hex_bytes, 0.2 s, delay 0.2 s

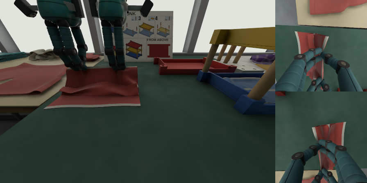R -52 69 258, 0 100 0, 2 0 -100, 0, tips 0 -8 147, 12 2 147, -12 4 148. L -159 70 255, 0 100 0, 0 0 100, 0, tips 0 7 147, 12 -6 148, -12 -4 147. Base. Head 0 32. Camera 145, 0 53 85, 100 0 0

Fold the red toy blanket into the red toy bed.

7FF7FE6FF800800800FFE8008008008008008008008008007FF806702800800800FF9800800800800800800800800800800800800800800
